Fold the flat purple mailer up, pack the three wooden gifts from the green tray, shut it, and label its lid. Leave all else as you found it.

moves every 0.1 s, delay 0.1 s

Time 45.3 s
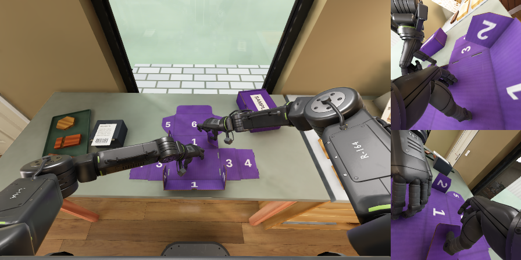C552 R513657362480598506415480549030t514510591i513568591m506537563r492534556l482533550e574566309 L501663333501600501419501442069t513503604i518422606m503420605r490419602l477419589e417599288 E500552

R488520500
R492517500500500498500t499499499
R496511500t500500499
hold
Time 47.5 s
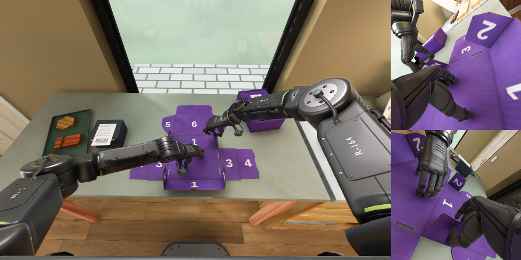C552 R522655362496600502402495519010t514522590i515552592m506536562r492534556l482533550e571562311 L501663332501600501419501442069t513502604i518422606m503420605r490419602l477419589e417598288 E500552

R516502501498487497500t500504500i500495500e496509499
R512502501498488497500t500504500i501495500
R509501501499491498500t500504500i501495500
Rt500504500i501495500
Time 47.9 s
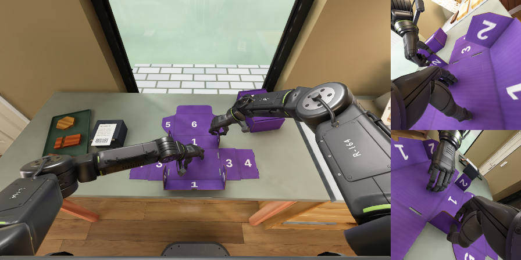C552 R527655362499600500400499505002t515526590i516546592m506536562r492534556l482533550e571565310 L501663332501600501419501442069t513503604i518422606m503420605r490419602l477419589e417599288 E500552

R503501502t500504500
R501501503t500501499i500499499
Rt501506496i501495495m500500498r500500498l500500498
R500501502t501511493i502490492m500500497
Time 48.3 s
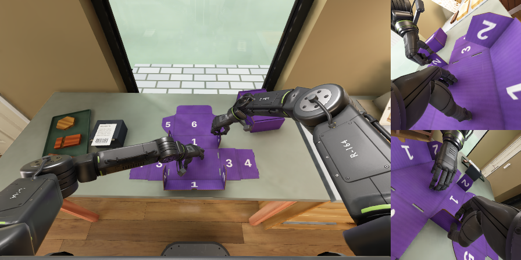C552 R528655362500600500400500502000t515528590i516542591m506537563r492534556l482533550e571566310 L501663333501600501419501442069t513502604i518422606m503420605r490419602l477419589e417599288 E500552

R500501502t501514492i502488491r500500497l501500498
R500500501t501513493i502489492m500500497l501500498
R500499500503500500500t501515492i502487491r500500498
R500497497506500500500m500500497r500500498l500500498
R501495494511500500500i503487491r500500498l500500498
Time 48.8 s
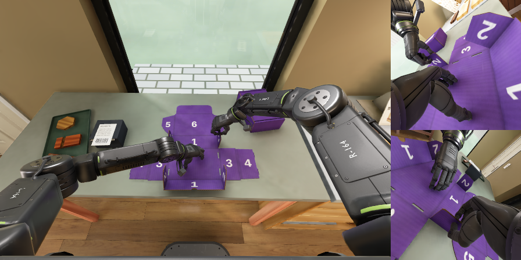C552 R528655363500600501400500502000t515529590i517541590m505537560r492534552l483533547e571566310 L501663333501600501419501442069t513502604i518422606m503420605r490419602l477419589e417599288 E500552

R501493489515500500500
R500492484521500500500i503487490m500500498r500500498l500500498
R500491479525500500500
R499492475527500500500
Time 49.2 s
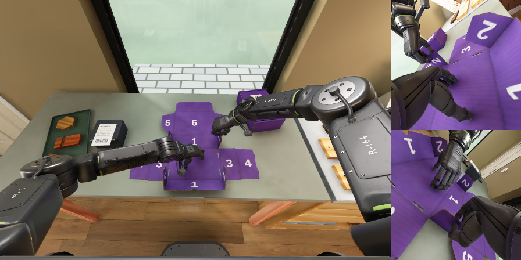C552 R529654360500599516400500502000t515530590i516541591m506538557r492533550l482533545e579560309 L501663332501600501419501442069t513503604i518422606m504420605r490419602l477419589e417598288 E500552

R499494472526500500500t502515491m500500498r500501498l500501499
R498496471519500500500
R498499470512500500500
R497503471506500500500m500500498r500501499l500501499
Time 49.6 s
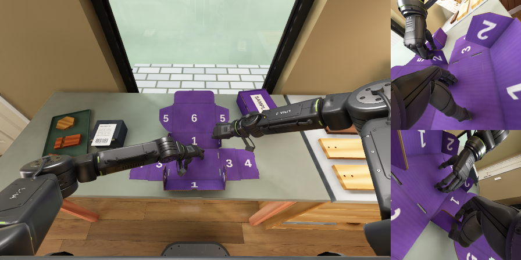C552 R528651354500591542400499502000t514530590i516541591m506538555r492534548l482534544e591558304 L501663332501600501419501442069t513503604i518422606m503420605r490419602l477419589e417598288 E500552

R498506472503500500500
R498510473502500500500
R499513474
R499515477501499500500
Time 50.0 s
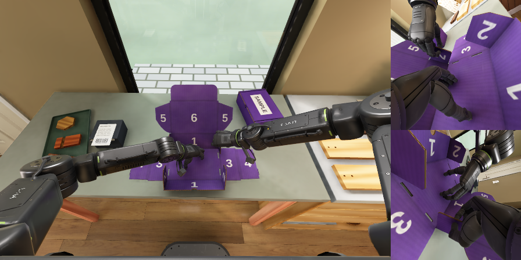C552 R528652346500588548400499503000t514530590i516541592m506538553r492535547l482535543e596560301 L501663332501600501419501442069t513503604i518422606m503420605r490419602l477419589e417599288 E500552

R499516480501500500500
R500515484
R500514488
R500511492
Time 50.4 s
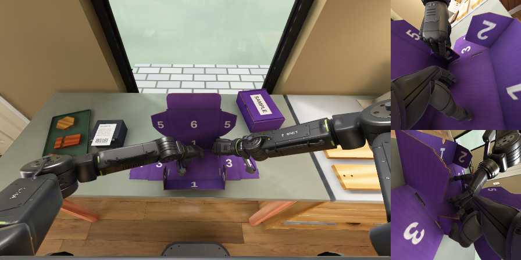C552 R527656340500587550400499502000t514530590i516541592m506538553r492535547l482535543e598564299 L501663333501600501419501442069t513503604i518422606m503420605r490419602l477419589e417599288 E500552

hold
hold
hold
hold
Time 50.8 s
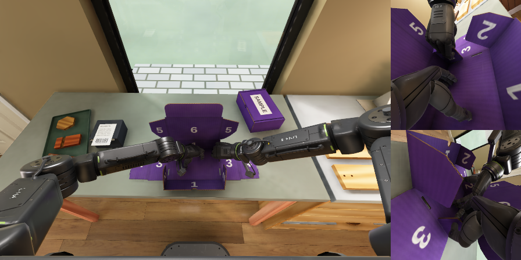C552 R527658338500587550400499503000t514530590i516541592m506538553r492535547l482535543e599566298 L501663333501600501419501442069t513503604i518422606m503420605r490419602l477419589e417599288 E500552

R500504499t504518490i504484486r499501500 L498499498l500501501
R500506499t505523484i506480480 L498485498t500499500i500497499m500499500
Ri506480479 L498462499t500502500i500497499m500498500r500499500l500500501
Rt505525483i506478478 L497441498500502500500t500503500i500497500m500498500r500498500l500498499
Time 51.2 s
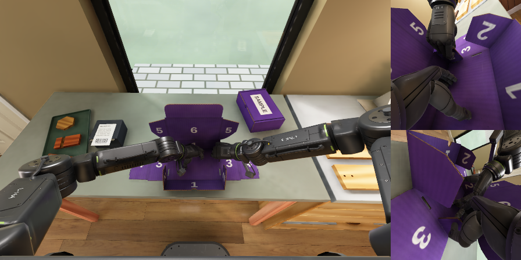C552 R527658338500587550400498503000t514530590i516541591m506538553r491536547l482535543e599566298 L500662332500600500419500442069t513501604i518420605m503419605r490419602l477419589e416598287 E500552

L485437490500508500500e472465506
R500506499500499500500 L472444481500515500500i500499500
L458461472500523500500
L448477465500529500500
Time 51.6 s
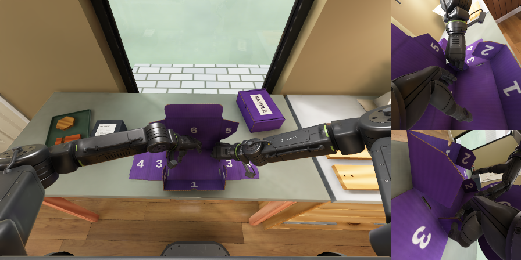C552 R527658338500587550400498502000t514530590i516541591m506538553r491536547l482535543e599566297 L495643329500600501414501450074t513504604i518417605m503417605r490417602l477418589e409589289 E500552

L442489461499532500500
L441495461499532500500
L448497466499528500500
L459498473499523499500
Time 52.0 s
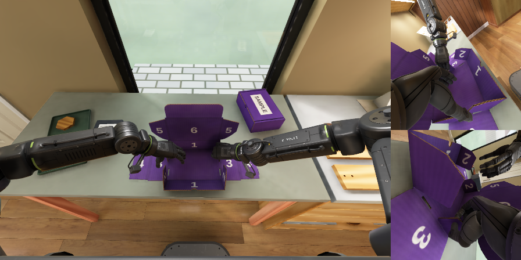C552 R527658338500586550400498502000t514530590i516541591m506538553r491536547l482535543e599567297 L478639317500600501402500481075t513504604i518417605m503417605r490417602l477418589e394578281 E500552

L474499482499515499500
hold
hold
hold
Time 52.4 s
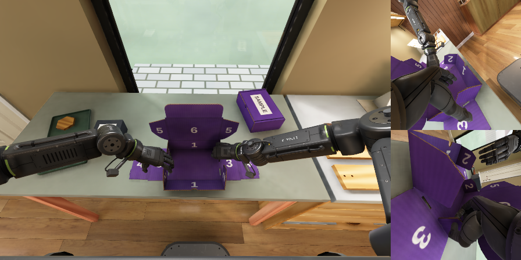C552 R527658338500586550400498502000t514530590i516541591m506538553r491536547l482535543e599567297 L470639312501600500400501497075t513504604i518417605m503417605r490417602l477418589e387575274 E500552

hold
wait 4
L500500501
hold
hold
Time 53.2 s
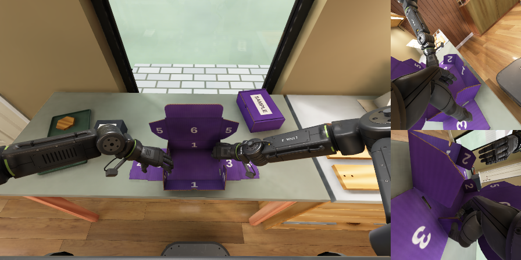C552 R527658338500586550400498502000t514530590i516541591m506538553r491536547l482535543e599567297 L470639311501600500400501497075t513504604i518417605m503417605r490417602l477418589e387574274 E500552

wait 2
Lt500501500i500498500
Lt500507498i500491496m500495498r500498499l500498499
Lt500517493i500482491m500485494r500490496l499494497
Lt499522488i500478487m500477489r500481491l499488493
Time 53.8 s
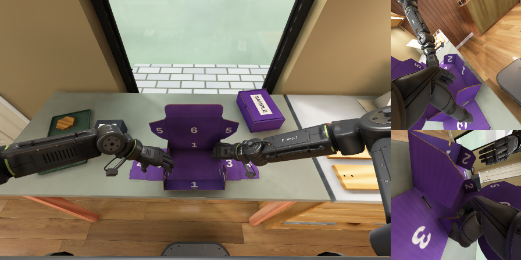C552 R527658338500586550400498502000t514530590i516541591m506538553r491536547l482535543e599567297 L470639312501600500400501497081t513508604i518412603m503414604r490416602l477417589e387574274 E500552

Lt499519487i500481488m500478488r500479489l498482487
Lt500512490r500485492l498483485
Lr500490493l499489489
hold
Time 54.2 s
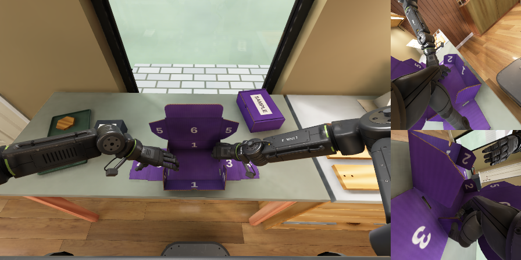C552 R527658338500586550400498502000t514530590i516541591m506538553r491536547l482535543e599567297 L470639312501600500400501497081t512530590i518390590m503390592r490393591l475399575e387574274 E500552

Lr500497497l499497496
L500504499500500501500t500496504i500506504m500505504r500504504l501503503
L500509499r500504504l501502503
R500506499500500500500 L500517499t500496504i500505504m500505504r500505504
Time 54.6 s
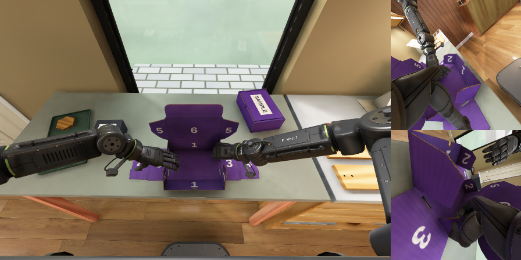C552 R527658338500586550400498502000t514530590i516541591m506538553r491536547l482535543e599567297 L470640312500600500400500497081t512530591i518393592m503392593r490392590l475397573e387575274 E500552

L500526500t500497502i500503503m500504503r500504503l501502503
L500532500i500502502
R500506498501500500500 L499536500t500498501
L499535500501500501500i500502501
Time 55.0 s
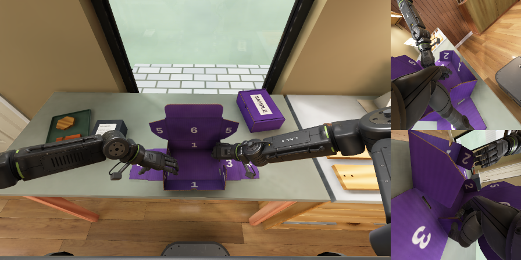C552 R527658338500586551400498502000t514530590i516541591m506538553r491536547l482535543e600567297 L469647312500600500400500497081t513526594i518397596m503397597r490396594l476400576e389578274 E500552

L499532500t500493504i500506503m500503501
L500527500t500499501i500501500m500501500e507509504
L500520501t500494503i500503502m500502501
L500513506t500502499i500497499m500498500
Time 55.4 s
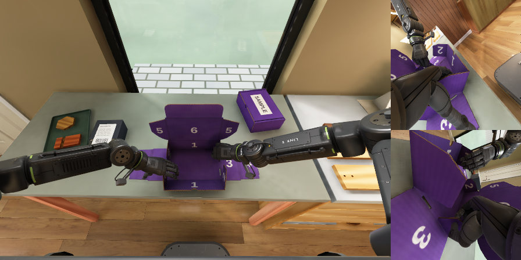C552 R527658338500585552400498502000t514530590i516541591m506538553r491536547l482535543e600568297 L469657312499600500400499497081t513522596i518400597m503399597r490397594l476400576e391582275 E500552

L500508511500500500500
L501506517
L501507521i500499499
L501509524
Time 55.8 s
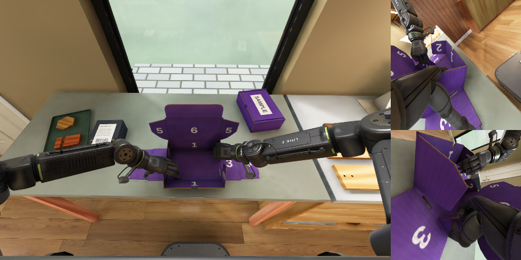C552 R527658338500585552400498502000t514530590i516541591m506538553r491536547l482535543e600568297 L469660316500600500400500498081t513523596i518398597m503397598r490397594l476400576e393583277 E500552

L501511524
L501512523
L501512520
L501513517
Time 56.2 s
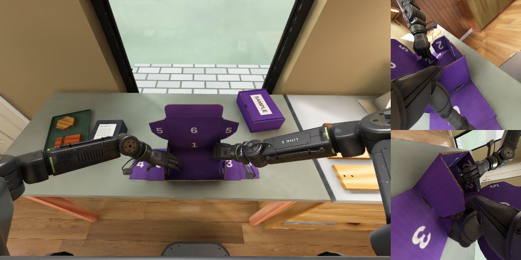C552 R527658338500585552400498502000t514530590i516541591m506538553r491536547l482535543e600568297 L470663323500600500400500497081t513523596i518398596m503397598r490397594l476400576e397586280 E500552

L501513514
L501513509
L500513505
L499511501
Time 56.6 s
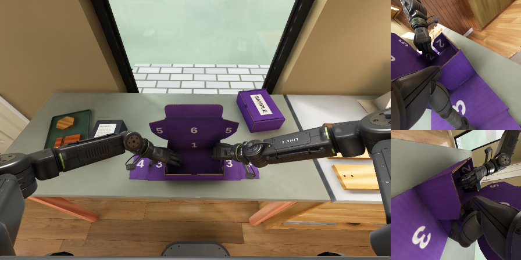C552 R527658338500585552400498502000t514530590i516541591m506538553r491536547l482535543e600568297 L470665328500600500400500497081t513523596i518398596m503397598r490397594l476400576e401588282 E500552

Rt506525483i506478476
L498510499
Lm499501500
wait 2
R500504498t503514493i503487490 L498511498
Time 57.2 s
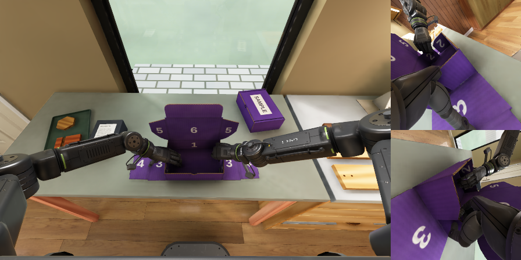C552 R527658338500585552400498502000t514530590i516542592m506538553r491536547l482535543e600568297 L470666329501600501400501498081t513524595i518398596m504397597r490397594l476400576e401589283 E500552

R500502498t500500501i500499500 L498512498
Rt500499500i500501500
R500501499t500498500
Rt501497499i500502500
R500499500t501497499i500503500
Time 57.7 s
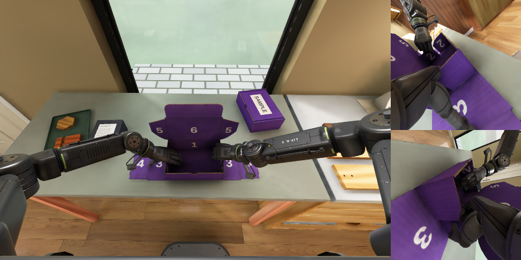C552 R527658338500586552400498502000t514528590i516543592m506538553r491536547l482535543e600568297 L471666329501600502400501498081t513524595i518398596m504397596r490397594l476400576e401589283 E500552

R500489500t500492501i498512500m500498503r500500501l500500502 Lt499500500m498501501
R501477500500501500500t499488501i498516500m500499506r501497503l500499503 Lm498502501
R507465500498504502500t498485502i497518500r500498505l501498505
R516459500494509504500t498487501i498514499m500500505r500499503l500499503 Lt498499500
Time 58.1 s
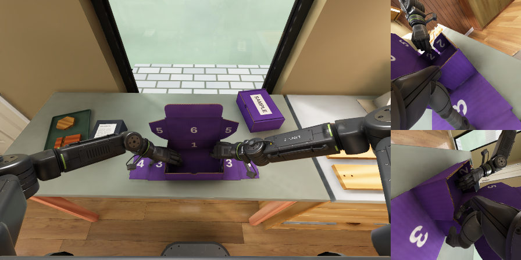C552 R528654338500586552400498503015t514519591i514556592m506536557r492534549l481534545e600565297 L470666329501600502400501497081t513524595i518398596m504396596r490397594l476400576e401589283 E500552

R527468500491514506500t498493500m500500504r500500502l500500503 Lm498502502
R535481500488518508500t499499499r500500502l500500502
R540495499486521509500t500501499r500499502
R543502499486522510500t501501499m500500501r500500502 Lt499501500m499503502
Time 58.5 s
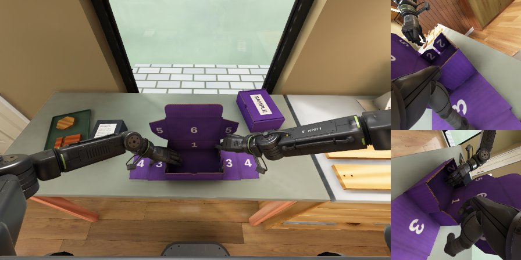C552 R536645337501590543402492518029t512510591i513567591m506536561r492534553l482533549e607556293 L470666329501600502400501497081t512523596i518398596m503396597r490397594l476400576e401589283 E500552

R547508499486522510500r500500502l501500501
R550515498487521509500 Lt499501500m499504502
R551527495490516507500
R549538494493511505500
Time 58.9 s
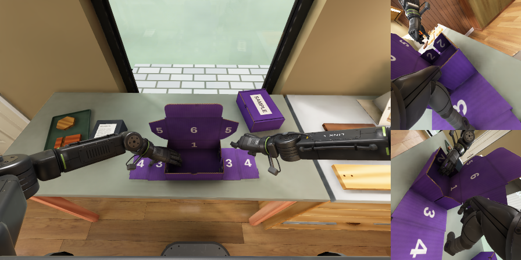C552 R551648336499596529410487542029t513511591i513567591m506536562r492533555l482533550e615557284 L470666329502600502400502497081t513524596i518398596m503397597r490397594l476400576e401589283 E500552

R542540493
R534535494
R522523495
hold
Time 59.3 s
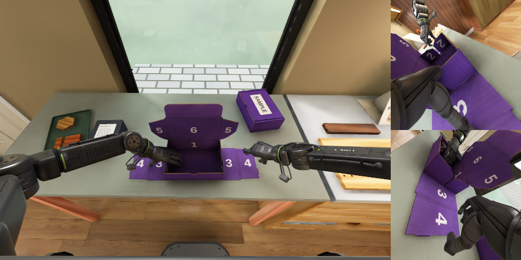C552 R563659334498597525414486548028t513511591i513567591m506536562r492533555l482533550e620567276 L470666329502600502400502497081t513524595i518398596m503397597r490397594l476400576e401589283 E500552

R504505499 Lt499499500
hold
hold
hold
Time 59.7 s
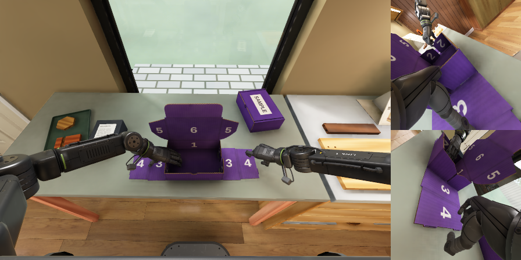C552 R566661334498597525414486549028t513511591i513567591m506536562r492533555l482533550e620569274 L470666329502600502400502497081t513524595i518398596m503397597r490397594l476400576e401589283 E500552

hold
hold
Lm499504502
R499500501
hold
hold
R499500501
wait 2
R498503501
R498507501
R498511501
R497513500 Lt499499501
